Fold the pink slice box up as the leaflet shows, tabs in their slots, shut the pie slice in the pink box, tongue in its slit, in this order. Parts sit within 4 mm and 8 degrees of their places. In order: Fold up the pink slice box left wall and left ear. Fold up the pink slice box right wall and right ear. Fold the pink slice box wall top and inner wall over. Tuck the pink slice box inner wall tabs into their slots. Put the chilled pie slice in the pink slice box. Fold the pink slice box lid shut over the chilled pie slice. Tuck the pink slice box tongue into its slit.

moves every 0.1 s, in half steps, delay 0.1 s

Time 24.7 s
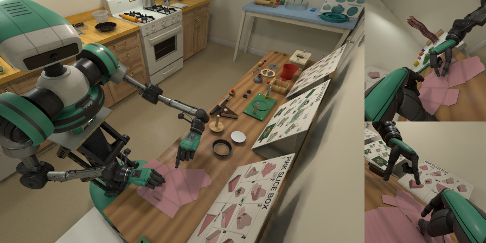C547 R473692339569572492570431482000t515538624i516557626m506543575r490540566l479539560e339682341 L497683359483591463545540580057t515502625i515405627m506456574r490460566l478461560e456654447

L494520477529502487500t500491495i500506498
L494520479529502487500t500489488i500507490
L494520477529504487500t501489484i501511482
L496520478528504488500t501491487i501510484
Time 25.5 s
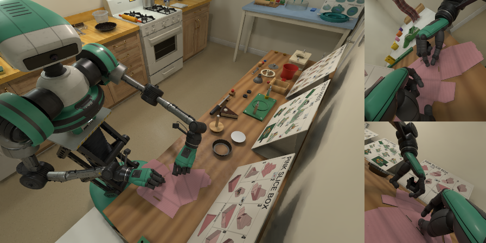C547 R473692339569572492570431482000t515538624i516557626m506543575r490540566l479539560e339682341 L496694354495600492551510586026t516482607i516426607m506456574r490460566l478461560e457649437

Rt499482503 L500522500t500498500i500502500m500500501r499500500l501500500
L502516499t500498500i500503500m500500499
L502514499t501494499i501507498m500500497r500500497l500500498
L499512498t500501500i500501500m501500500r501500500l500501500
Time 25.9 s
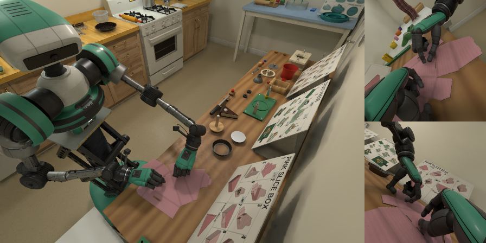C547 R473692339569572492570431482000t515538624i516557626m506543575r490540566l479539560e339682341 L496697354495600492551510586020t516478606i517430607m506456573r490460565l479461559e457649436

L500508500t500501500i499497501m500500501r500500501l500500501
L502504499m500500502
hold
Lt500502501
L500502500
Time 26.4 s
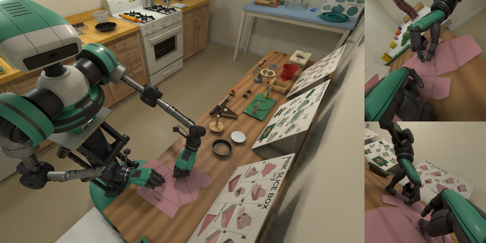C547 R473692339569572492570431482000t515538624i516557626m506543575r490540566l479539560e339682341 L495698354495600492551510586021t517478606i517427608m506456574r490460566l479461560e457650436

Rt500481503 L497502499
L492502496t500502501
L490502495
L490502495t501501501
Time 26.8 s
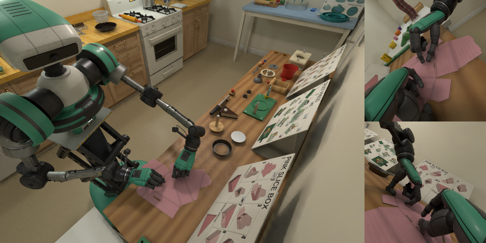C547 R473692339569572492570431482000t515538624i516557626m506543575r490540566l479539560e339682341 L494698354495600492551510586023t516480606i517427608m506456574r490460566l479461560e456650437

L490502495
L490502497
L492502496
L492504496
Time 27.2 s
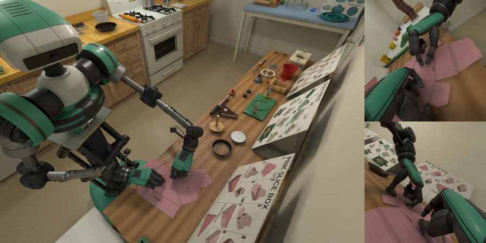C547 R473692339569572492570431482000t515538624i516557626m506543575r490540566l479539560e339682341 L492698353495600492551509586024t515480607i517427608m506456574r490460566l479461560e456651437

Lt502499501
Lt503498500
hold
Lt504498500
Lt504497500
L494502496t505497500
L494500496
L495496498497498503500t505496499
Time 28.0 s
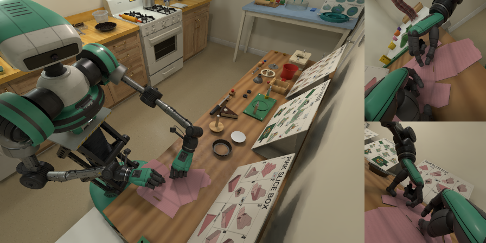C547 R473692339569572492570431482000t515537624i516557626m506543575r490540566l479539560e339682341 L492698353495600492551509586025t515481607i517427608m506456574r490460566l479461560e456652438

Rt500482503 L495494498493498505500
L497490497487500507500t505495498
L497488497484500510500t504494498
L497486497479500514500
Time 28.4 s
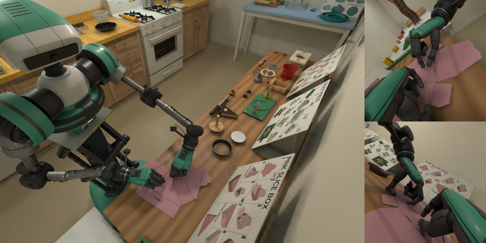C547 R473691339569572492570431482000t515537624i516557626m506543575r490540566l479539560e339681341 L492696353491598485550518585025t517481607i517427608m506456574r490460566l479461560e455653439

L497484497476500515500t503493498
Rt501483503 L496482495474500516500t503493497
L494480496472500516500
L492480496469500520500t503493498e493512509
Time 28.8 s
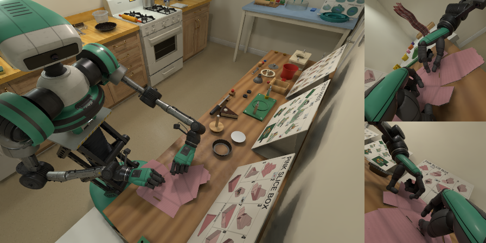C547 R473692339569572492570431482000t515537624i516557626m506543575r490540566l479539560e339681341 L491692352480592466547539579020t519476605i517427608m506456574r490460566l479461560e454655440

L498480501471498519500t499500501
L498482501479498514500t497504502
Rt500483503 L495486498489500506500
L492486494
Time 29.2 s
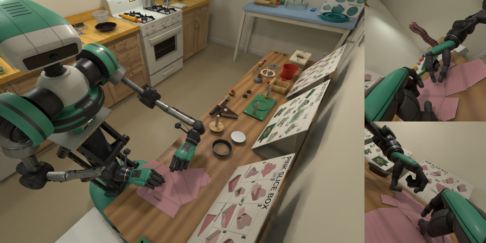C547 R473692338569572492570431482000t515537624i516557626m506543575r490540566l479539560e339682341 L489688352472584452542555572021t517478606i517427608m506456574r490460566l479461560e452658442

Rt500484503 L490486495t499501500
L490488495
L492490496
L517492505
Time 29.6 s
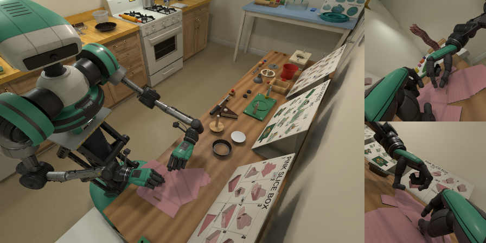C547 R473692339569572492570431482000t515537624i516557626m506543575r490540566l479539560e339682341 L487685351473584452542555572022t517479606i517427608m506456574r490460566l479461560e452659443

L542496517
L543490531499496498500
L531486540501494496500
L525482546500492494500
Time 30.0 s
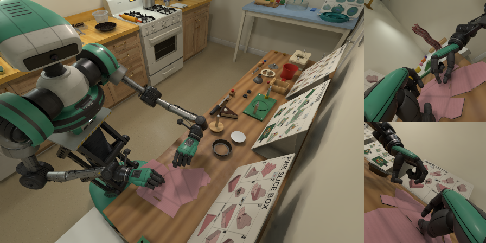C547 R473692338569572492570431482000t515538624i516557626m506543575r490540566l479539560e339682341 L494683357475584452541554573022t517479606i517427608m506456574r490460566l479461560e454656445

L519482542500492494500
L511490526
L505498509500498500500
hold
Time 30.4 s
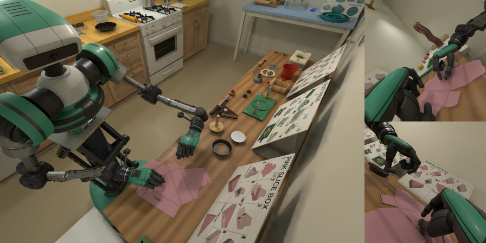C547 R473692339569572492570431482000t515537624i516557626m506543575r490540566l479539560e339682341 L497680363480584451540553574022t517479606i517427608m506456574r490460566l479461560e454658451

hold
Rt500484503
hold
L504502499
hold
L503502497
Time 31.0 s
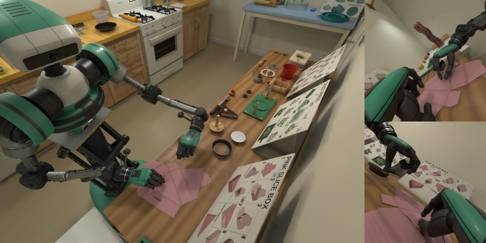C547 R473692339569572492570431482000t515538624i516557626m506543575r490540566l479539560e339682341 L497680363479584451540553575022t517479606i517427608m506456574r490460566l479461560e454658451

hold
Rt500485503
L503500501
L501504496506500498500
R502518499 L499514485518500491500
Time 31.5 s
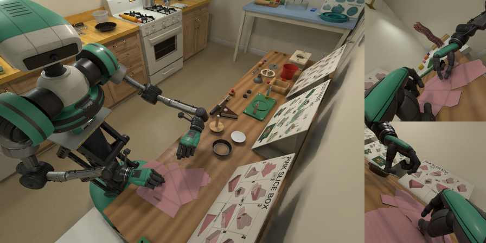C547 R473692339569572492570431482000t515538624i516557626m506543575r490540566l479539560e339682341 L497680363480585451540553575022t517479606i517427608m506456574r490460566l479461560e454657450

R502520499 L496520478526502489500
L496522476529502487500
Rt500483503 L496524476530502489500
L496524476529502487500
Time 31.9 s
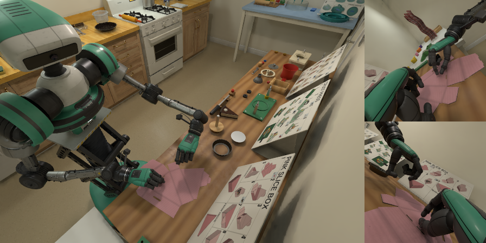C547 R473692339569572492570431482000t515539623i516557626m506543575r490540566l479539560e339681342 L496685359486594468545534583022t517479606i517427608m506456574r490460566l479461560e456653446

L496524476529500487500
Rt500481504 L496524476528500488500
L496528482522502490500
L499540490
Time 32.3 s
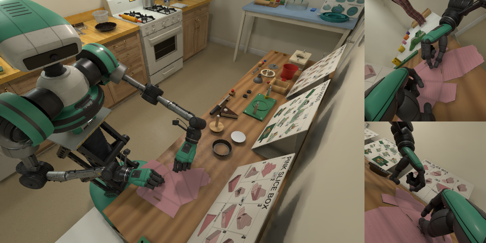C547 R473692339569572492570431482000t516539623i516557626m506543575r490540566l479539560e339681342 L495690355494599489547513587022t517479606i517427608m506456574r490460566l479461560e457650439

Rt500480504 L501540497
L500528500
L502514499
L501512497
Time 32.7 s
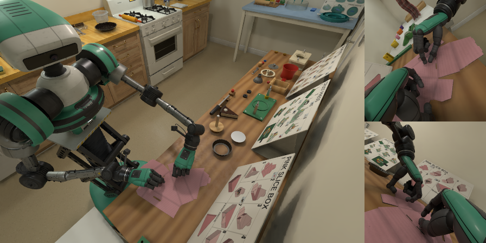C547 R473692339569572492570431482000t516539624i516557626m506543575r490540566l479539560e339681342 L495697354495600491548510587022t517479606i517427608m506456574r490460566l479461560e456651438

Rt499479503 L499510496
L492506496
L487504494
L486504490
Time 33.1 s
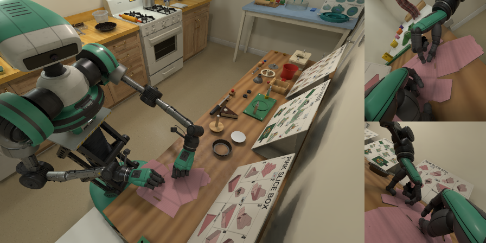C547 R473692339569572492570431482000t515539623i516557626m506543575r490540566l479539560e339682342 L493698354495600491548510587022t516479606i517427608m506456574r490460566l479461560e456652439

L486502486
Rt500479504 L484504485
R504518499 L484504485t502498500
Lt503497499
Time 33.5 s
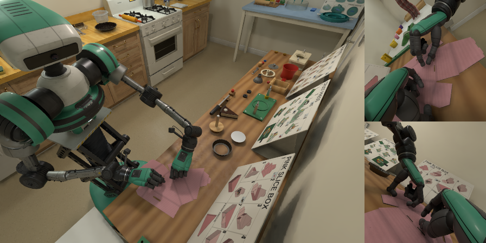C547 R473692339569572492570431483000t514538623i516557626m506543575r490540566l479539560e339681342 L492698353496600492548509587025t514482607i517427608m506456574r490460566l479461560e455653439

Rt502479504 L489506487
Lt505494498
Rt503479504
L489504487t505492498
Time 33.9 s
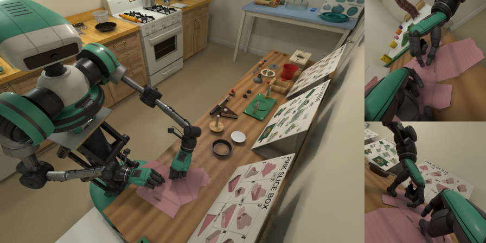C547 R473692339569572492570431483000t514538624i516557626m506543575r490540566l479539560e339681341 L491698352496600492548509587026t514483607i517427608m506456574r490460566l479461560e455653438

L488500485t505492497
L486496486497498503500t506491497
L490490489495498504500t505490496
Rt504479504 L493486492489500506500t504490496
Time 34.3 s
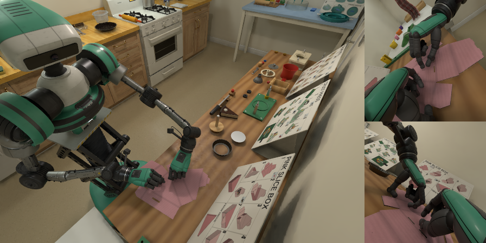C547 R473692338569572492570431483000t513538624i516557626m506543575r490540566l479539560e339682341 L490697352495599491548511587025t517481607i517427608m506456574r490460566l479461560e455653439

L493484492483500510500e500504511
L493482492478500514500
L493482492474500516500
Rt505479503 L493484492472500516500t503492497
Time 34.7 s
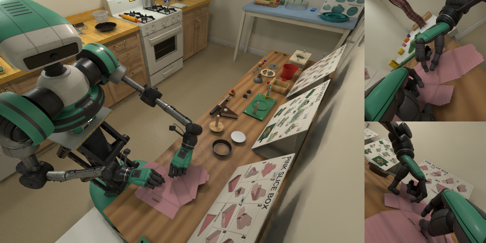C547 R473692338569572492570431483000t513538624i516557626m506543575r490540566l479539560e339681341 L490693352487596476546527584023t518479606i517427608m506456574r490460566l479461560e454655441

L493484492470500517500
L493488492476500515500t502493498
Lt501494499
Rt505478504 Lt500495500
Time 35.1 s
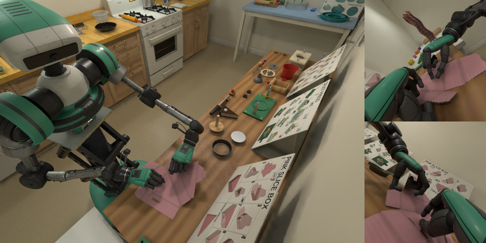C547 R473692338569572492570431483000t513538623i516557626m506543575r490540566l479539560e339681341 L489690351479590461543544579020t519477604i517427608m506456574r490460566l479461560e453657442

Lt499496501
Rt506478504
L493498492493498505500t499497502
L486488490481496511500t498497502
L484484491477496513500
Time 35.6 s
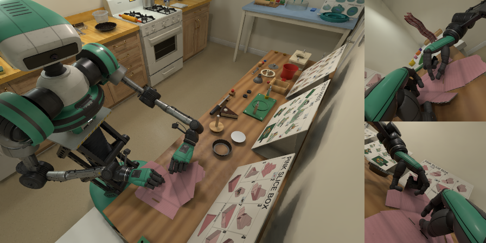C547 R473692338569572492570431483000t513538624i516557626m506543575r490540566l479539560e339681341 L489689351478588458541547578021t518477605i517427608m506456574r490460566l479461560e451659444

L485488488484498510500t499497502
L487492488491500505500
L485492486
L500494494t500497502
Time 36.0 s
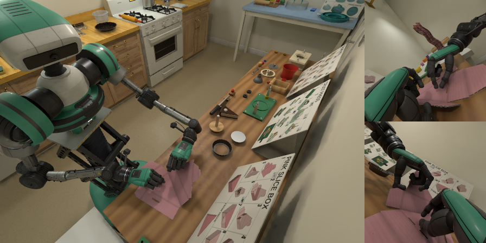C547 R473692338569572492570431483000t513538624i516557626m506543575r490540566l479539560e339681341 L486685350474582449538557573021t516478606i517427608m506456574r490460566l479461560e449661445

L527500505504500499500
L541496519505498496500t501497501l501500499
Rt505477503 L536488536502494495500t501501499
L526482548501492496500t500503499
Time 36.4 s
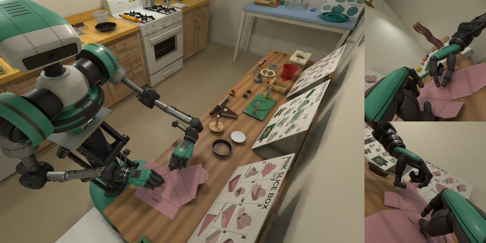C547 R473692338569572492570431482000t515538624i516557626m506543575r490540566l479539560e339681341 L491684353476584451538554575019t516475608i517427608m506456574r490460566l479461560e452659446

L522482550500490494500t500503499
Rt504477504 L517486536
L508494516
hold
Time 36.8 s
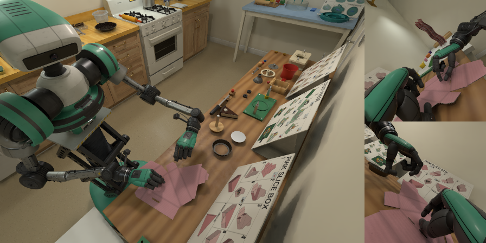C547 R473692338569572492570431483000t515538623i516557626m506543575r490540566l479539560e339681341 L495680362482585450536553577022t517478607i517427608m506456574r490460566l479461559e451661453

L502502499500500500500
hold
hold
hold
Rt504478504
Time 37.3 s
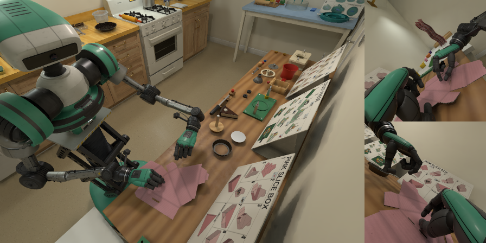C547 R473692338569572492570431482000t515538623i516557626m506543575r490540566l479539560e339681341 L494680362482585450536553577022t517478607i517427608m506456574r490460566l479461559e451661453

Lt500502504i499497506
Lt501510513i498487514
Lt502522516i498475515
Lt498529511i500473508
Lt498521504
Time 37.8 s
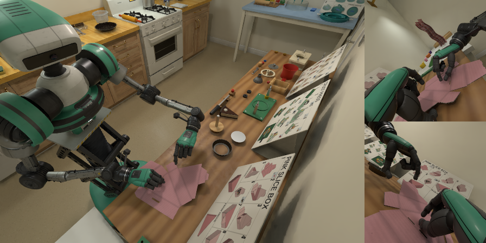C547 R473692338569572492570431482000t515538624i516557626m506543575r490540566l479539560e339681341 L494680362482585450536553577057t517501624i514400625m506456574r490460566l479461559e451661453

hold
Lt499504499
hold
Lt499495501i500502501
Rt503478504 Lt500489501i500508502
Lt500489501i500511502
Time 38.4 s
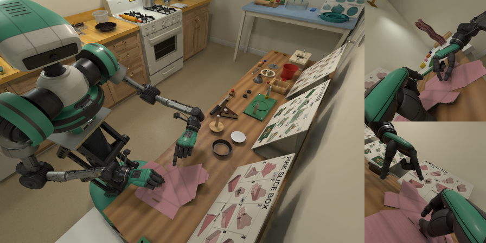C547 R473692338569572492570431482000t515538624i516557626m506543575r490540566l479539560e339681341 L494680362482585450536553577067t515508624i515396624m506456574r490460566l479461559e451661453

L504502501t500489500i500512501
Lt500489500i500511500
Lt500489500i500509500
Lt500488500i500510500
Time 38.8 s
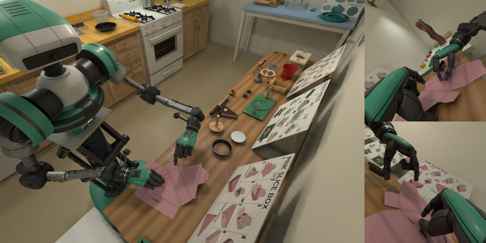C547 R473692338569572492570431483000t514538624i516557626m506543575r490540566l479539560e339681341 L495680362482585450536553577044t515493625i515412626m506456574r490460566l479461559e451661453

Lt500489500i500510500
Lt500491500i500510500
Lt500491500i500511500
Rt503477503 Lt500491500i500514500
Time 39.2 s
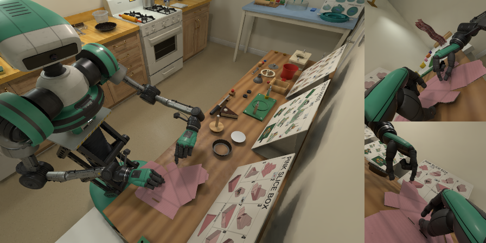C547 R473692338569572492570431483000t514538624i516557626m506543575r490540566l479539560e339681341 L495680362482585450536553577025t515480625i515425626m506456574r490460566l479461559e451661453

Lt500490500i500514500
Lt500489500i500508500
Li501506499
Lt501492497i502512496m500500499r500500499l500500499
